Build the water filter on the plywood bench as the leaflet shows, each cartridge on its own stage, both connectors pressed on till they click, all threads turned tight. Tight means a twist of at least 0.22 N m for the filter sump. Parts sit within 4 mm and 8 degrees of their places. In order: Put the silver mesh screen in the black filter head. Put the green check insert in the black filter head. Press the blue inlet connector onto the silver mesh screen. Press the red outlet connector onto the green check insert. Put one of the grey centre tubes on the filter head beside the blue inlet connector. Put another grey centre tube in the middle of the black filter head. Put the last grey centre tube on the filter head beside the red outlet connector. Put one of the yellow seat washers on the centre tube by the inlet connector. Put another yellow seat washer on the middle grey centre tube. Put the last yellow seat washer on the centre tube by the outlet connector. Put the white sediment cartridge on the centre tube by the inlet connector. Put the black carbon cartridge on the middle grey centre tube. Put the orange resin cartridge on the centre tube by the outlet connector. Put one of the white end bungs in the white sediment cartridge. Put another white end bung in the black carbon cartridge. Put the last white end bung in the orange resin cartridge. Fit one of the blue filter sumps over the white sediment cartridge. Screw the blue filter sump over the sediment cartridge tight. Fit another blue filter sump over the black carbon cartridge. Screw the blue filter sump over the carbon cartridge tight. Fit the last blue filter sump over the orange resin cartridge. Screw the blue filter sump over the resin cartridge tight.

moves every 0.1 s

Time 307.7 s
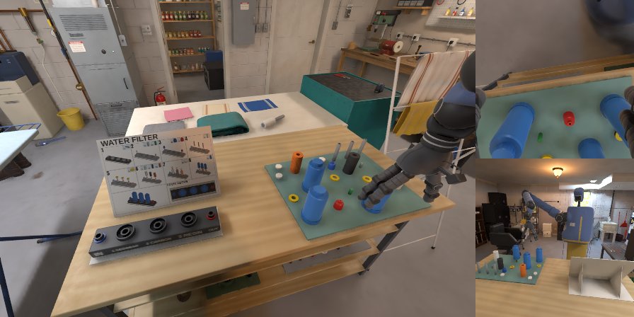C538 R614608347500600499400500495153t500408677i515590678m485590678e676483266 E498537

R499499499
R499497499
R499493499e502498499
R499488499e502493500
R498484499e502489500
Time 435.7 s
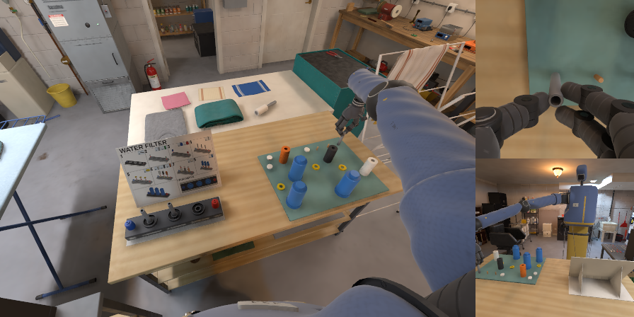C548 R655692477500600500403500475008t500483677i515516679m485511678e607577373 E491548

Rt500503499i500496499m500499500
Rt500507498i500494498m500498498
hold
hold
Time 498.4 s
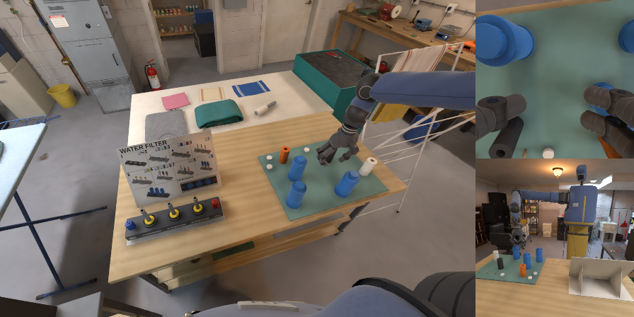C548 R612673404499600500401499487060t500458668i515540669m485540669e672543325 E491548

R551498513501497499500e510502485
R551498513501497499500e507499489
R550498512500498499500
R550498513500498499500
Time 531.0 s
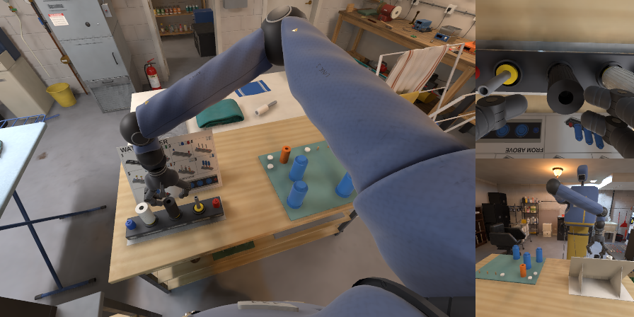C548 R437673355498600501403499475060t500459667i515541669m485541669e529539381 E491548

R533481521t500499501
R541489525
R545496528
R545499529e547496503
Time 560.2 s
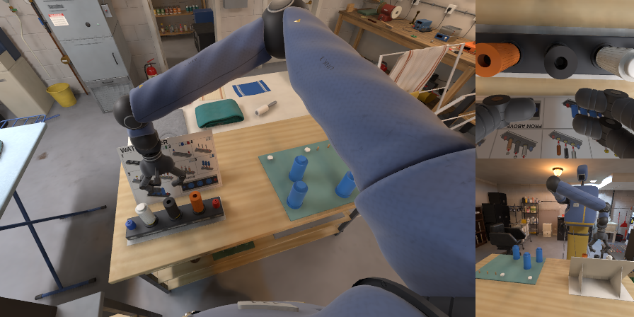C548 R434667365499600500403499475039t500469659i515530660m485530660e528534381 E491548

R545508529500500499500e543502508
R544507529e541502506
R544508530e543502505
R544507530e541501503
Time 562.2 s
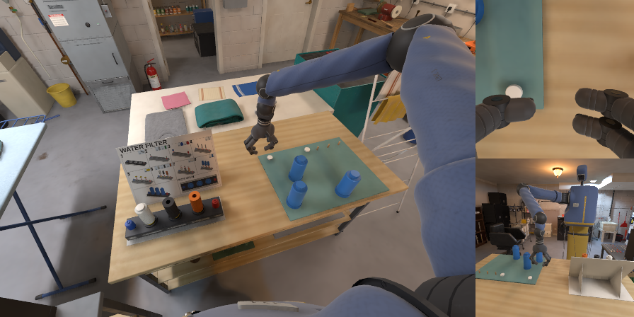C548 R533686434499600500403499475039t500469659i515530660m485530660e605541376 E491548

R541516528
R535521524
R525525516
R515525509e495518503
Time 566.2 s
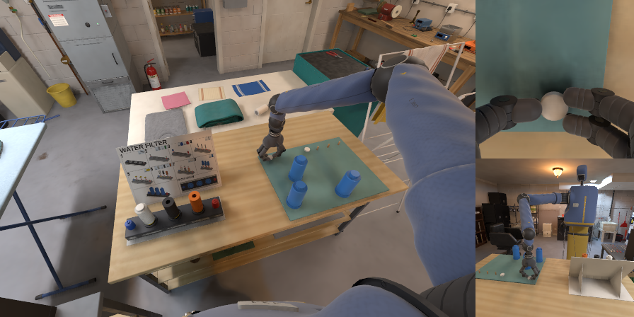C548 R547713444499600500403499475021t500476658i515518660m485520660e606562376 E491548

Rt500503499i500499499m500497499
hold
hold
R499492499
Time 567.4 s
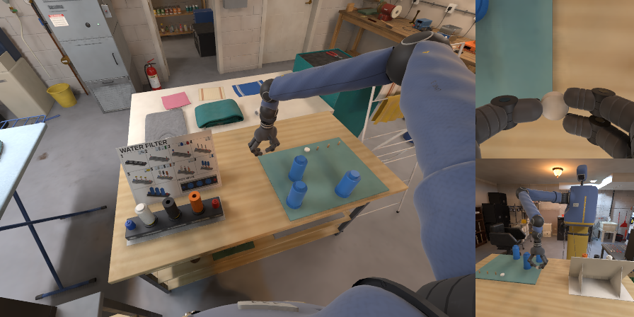C548 R534691434499600501403500475021t500476658i515518660m485520660e608549376 E491548

R459483468e483493506
R458485468e479494507
R459485469e481497506
R459485468e480498507
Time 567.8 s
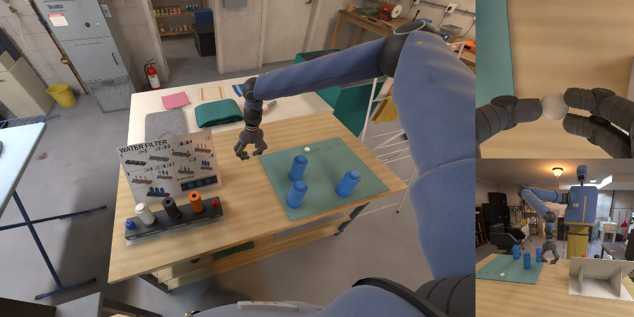C548 R516683420500600501403500475021t500476658i515518660m485520660e601545378 E491548

R460486468e477497507
R459485469
R458487467
R458484468
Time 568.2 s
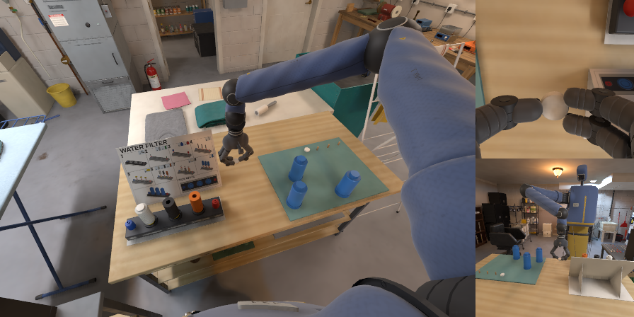C548 R497677405500600501403500475021t500476658i515518660m485520660e591543381 E491548

R459485468e471496506
R459486468e469496506
R459485468e468497505
R459485468e466496504
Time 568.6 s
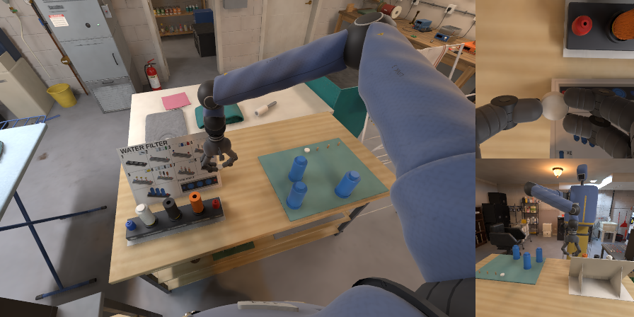C548 R481673393500600501403500475021t500476658i515518660m485520660e577542383 E491548

R459486467
R459484468
R459486468
R458486468e459492500
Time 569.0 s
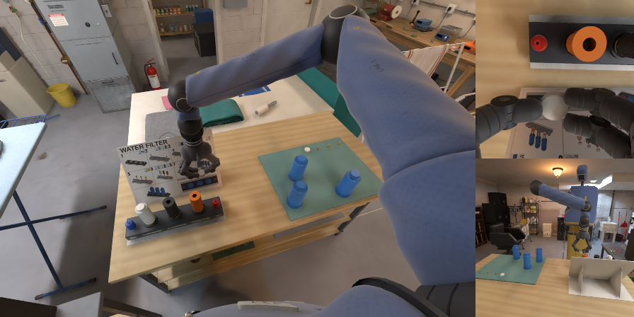C548 R461665377500600500403500475021t500476658i515518660m485520660e561539384 E491548

R459486468e455476497
R458486468e454478495
R459489467e458491495
R462496470e464502496
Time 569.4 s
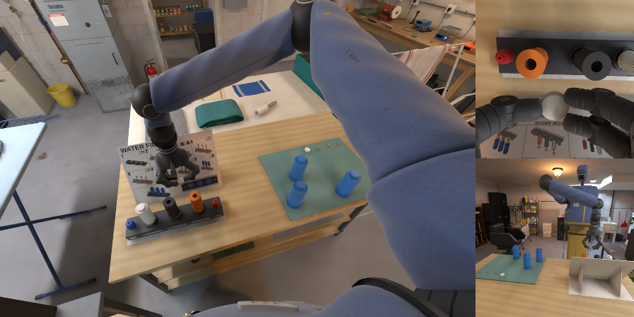C548 R444660363500600500403500475021t500476658i515518660m485520660e541531383 E491548

R467504475
R478514482
R486519489
R493515494
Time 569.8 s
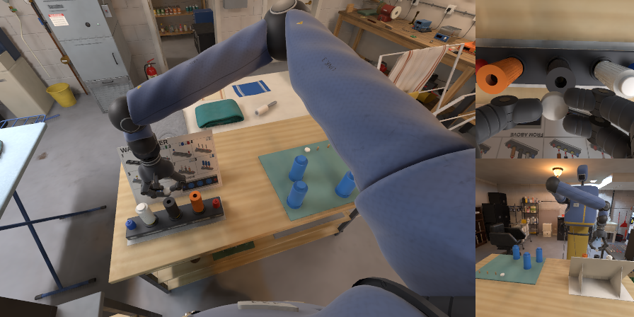C548 R433665356500600500403500475021t500476658i515518660m485520660e529536381 E491548

R498509497
hold
R500500499t500502500m500496498
hold
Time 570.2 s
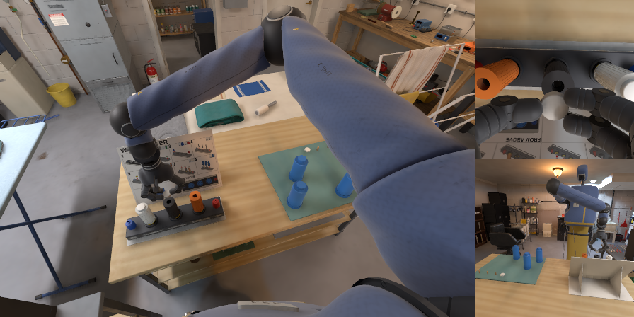C548 R433668355500600500403500475021t500476659i515518660m485520660e528539381 E491548

hold
R498505496
R497511493
R497513493i500499500
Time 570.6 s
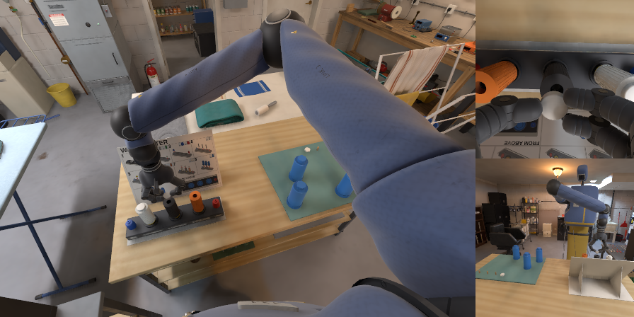C548 R433670354500600500403500475021t500476659i515518659m485519660e527541381 E491548

R497512495
R498510496
R499507498e499504500
R500505499e499502500
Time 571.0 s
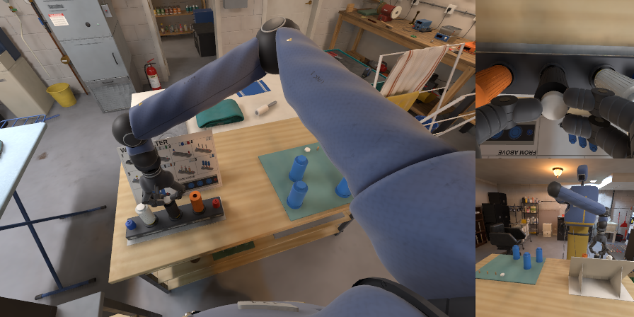C548 R432675353500600500403500475021t500476659i515518660m485519660e526543381 E491548

R500505499
hold
hold
R499499499
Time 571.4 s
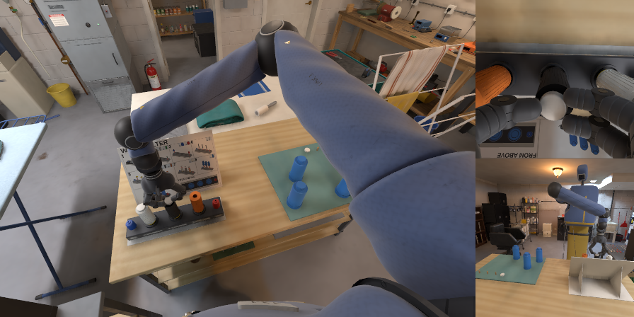C548 R432677353500600500403500475021t500475660i515518660m485519660e525545381 E491548

hold
hold
hold
Rt500504498m500498500
R500500498
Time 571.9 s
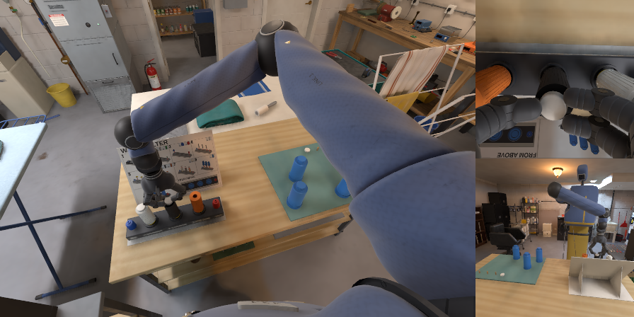C548 R432677353500600500403500475021t500475660i515518660m485519660e526545381 E491548

hold
hold
hold
Rt500502499i500499500m500498499
Rt500499500i500499500m500499500
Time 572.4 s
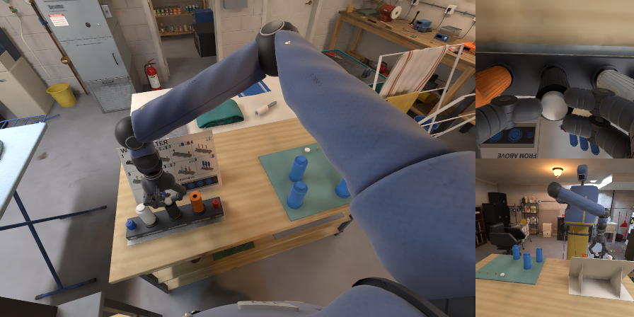C548 R432678353500600500403500475021t500476659i515518660m485519661e526545381 E491548

Rt500498500i500502500m500502500
Rt500497500i500503500m500503500
Rt500493500i500510500m500509500
R499499499i500510500m500509500
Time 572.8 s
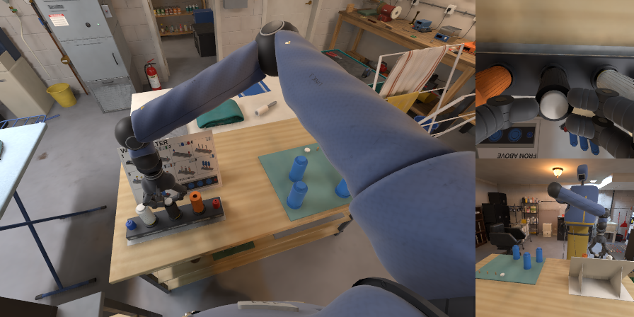C548 R432678353500600500403500475031t500471659i515524660m485525661e526545381 E491548

hold
Rt500499500
hold
Rt500501500
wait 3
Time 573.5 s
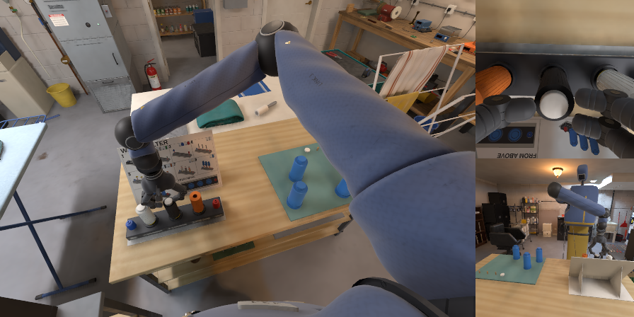C548 R432678353500600500403500475038t500469659i515529660m485530661e526545381 E491548

R499492499t500499500i500501500
R500484499
R505477502
R511474506
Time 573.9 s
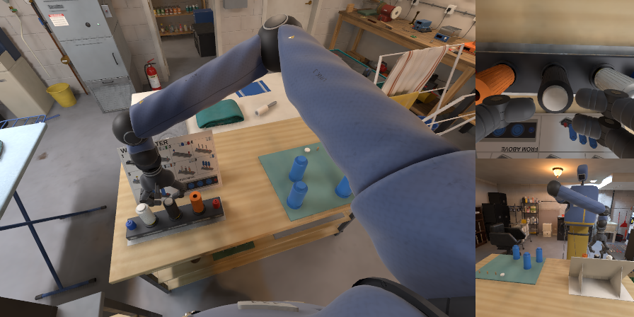C548 R433673353499600500403500475039t500469659i515530660m485530661e528542381 E491548

R522477513500499500500e526481503
R532485519500498500500
R540493524500497500500
R544501527500497499500
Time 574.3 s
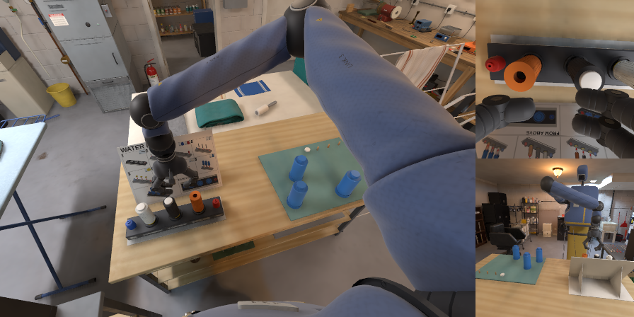C548 R447664362499600501404499472039t500468659i515530660m485530661e543534383 E491548

R545505527499497499500e545499503
R545506527e544498501
R544505527500498500500e547500500
R544506526501497500500e544501498
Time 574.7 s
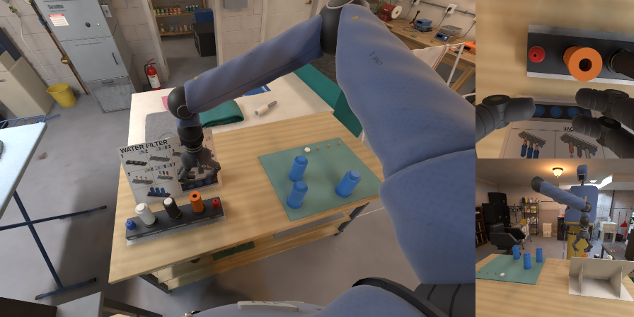C548 R466668374499600500405499469039t500468659i515530660m485530661e563534384 E491548

R545506527501497499500e544502497
R545506526500498499500e542501495
R544506527500498500500e541501494
R545506527500497500500e540502493
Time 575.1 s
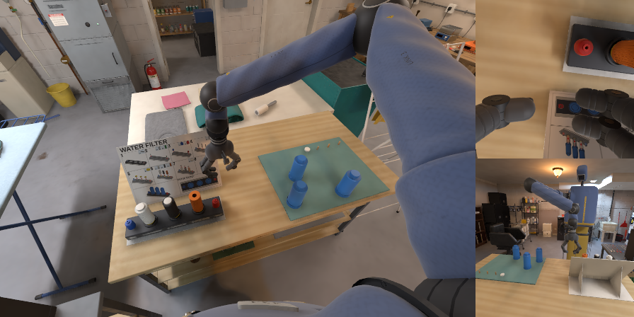C548 R484670385499600500406499465039t500468659i515530660m485530661e582533382 E491548

R545505527500497499500e539500492
R544506526501498499500e534503492
R544505527501498500500e534504491
R545505527500497500500e533502490
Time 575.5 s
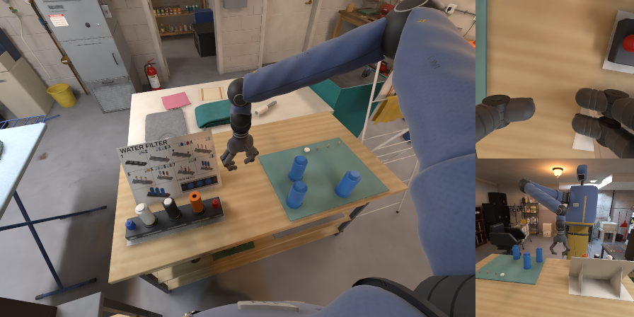C548 R506674399499600500408499461039t500468659i515530660m485530661e598534378 E491548

R545506526500497500500e529503490
R544505527501498500500e527503490
R545506527501498499500e527504490
R545506527501497499500e523506491
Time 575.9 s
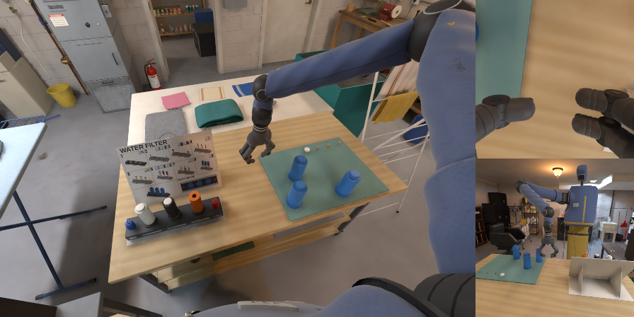C548 R526677412499600500410499457039t500468659i515530660m485530661e611534373 E491548

R545506526e521503491
R544505526500498500500e524511490
R544505526500497500500e527520489
R545506527501497499500
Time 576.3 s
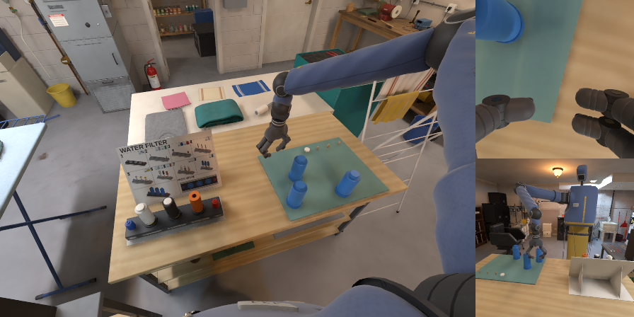C548 R546680424499600499412499453039t500468659i515530660m485530661e622538369 E491548

R545505527501498499500
R544505526501498500500
R544505526501497500500
R545505527501497499500e509515496
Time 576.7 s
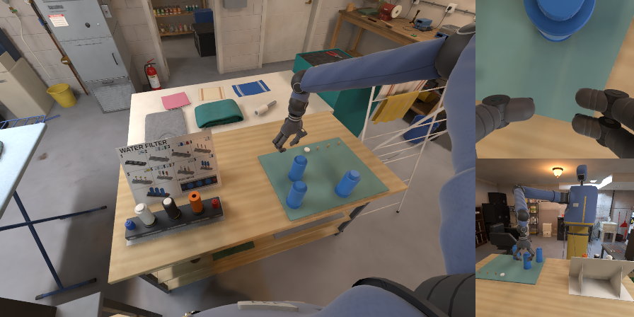C548 R564683435499600499413499450039t500468659i515530660m485530661e629541365 E491548

R544505527501498499500e507517497
R544506526501498499500e503513499
R543506526501497499500
R544507526e498520502
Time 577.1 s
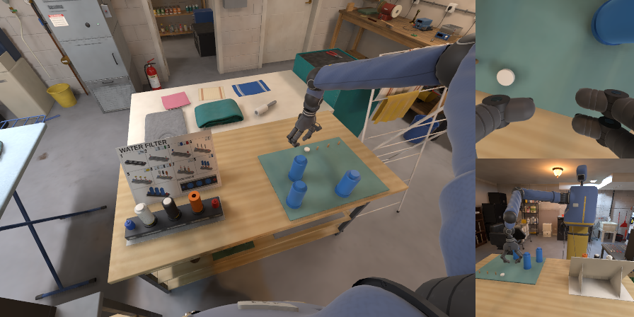C548 R586686450499600499416499446039t500468659i515530660m485530661e630546364 E491548

R541514524501498500500e496526504
R536521521501498500500
R525525515501498499500
R513524507
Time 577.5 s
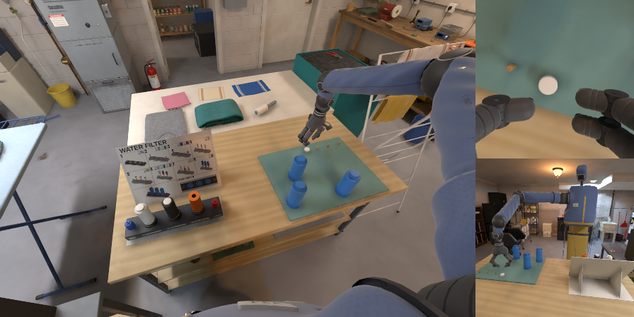C548 R602696459499600499417498444039t500468659i515530660m485530661e627556366 E491548

R504517502
R500509499
R499502499
R499500498
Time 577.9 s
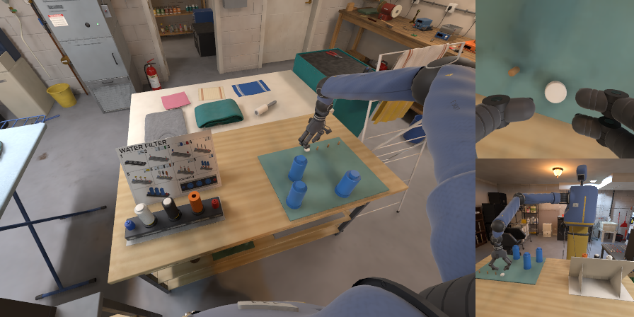C548 R604701460499600500418499443039t500468659i515530660m485530661e626559367 E491548

hold
hold
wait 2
R499497499
hold
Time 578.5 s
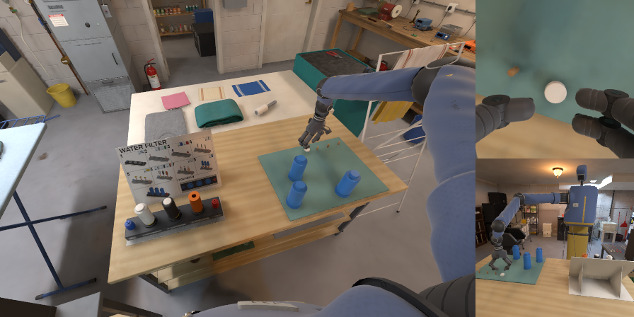C548 R604702460500600500418500443039t500468659i515530660m485530661e626559366 E491548

hold
hold
R498506499
R497515499
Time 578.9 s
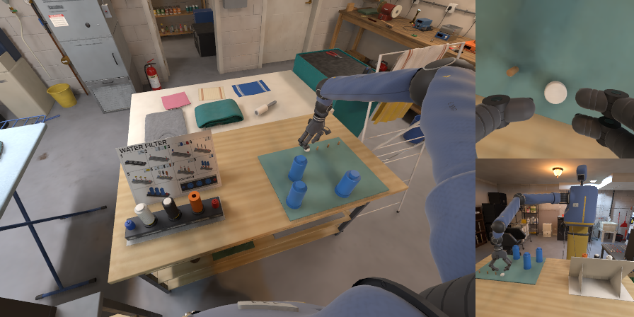C548 R604704461500600500418500443039t500468659i515530660m485530661e626560367 E491548

R497521499
R498520499
R499516498
R500509499
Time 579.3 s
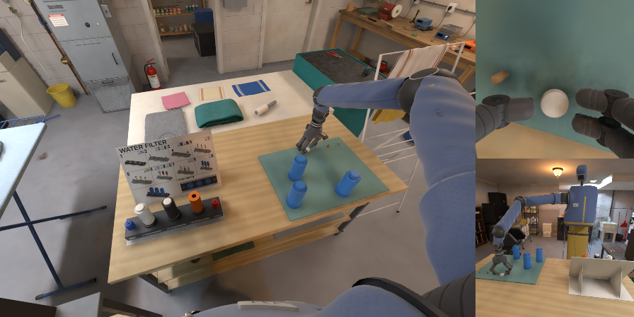C548 R603713461500600500418500443039t500468659i515530660m485530661e622567368 E491548

hold
R499499498
hold
hold
Rt500506500i500495500m500494500
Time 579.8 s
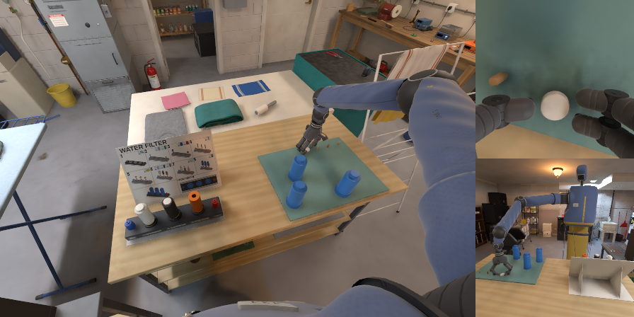C548 R603713461500600500418500443039t500468659i515530660m485530661e622568368 E491548

hold
Ri500495500
Rt500503500i500495500m500494500
Ri500495500m500494500
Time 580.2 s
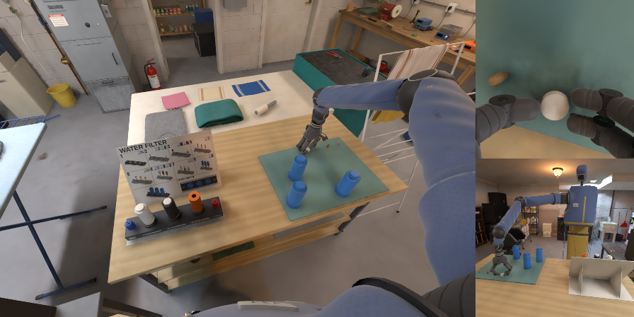C548 R603713461500600500418500443028t500474659i515525660m485523661e622568368 E491548

Rt500502500i500495500m500494500
Rt500503499i500495499m500494499
Rt500499499i500495500m500499499
Ri500495500
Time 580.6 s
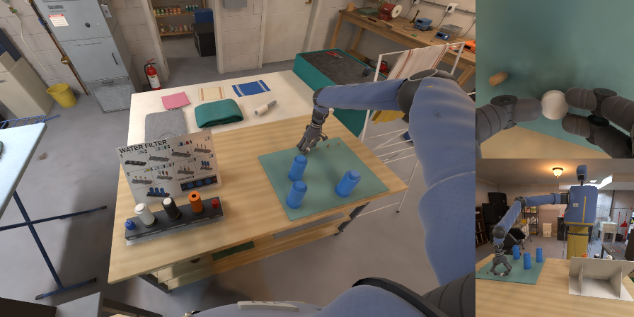C548 R603713461500600500418500443021t500475659i515519660m485518661e622568368 E491548

Rt500502499i500499500m500498499
Ri500500499m500498499
Ri500501499
Rt500503499i500499499m500497499
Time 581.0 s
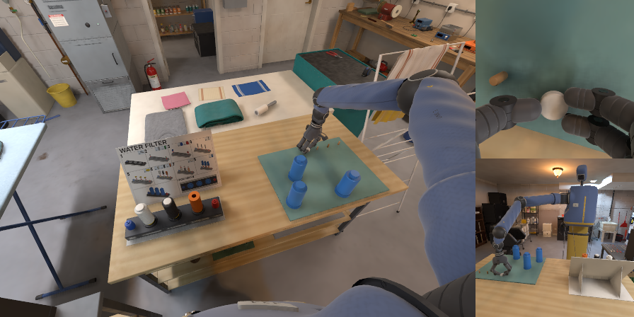C548 R603713461500600500418500443021t500475659i515519660m485518660e622568368 E491548

hold
hold
R499491498
R498483498
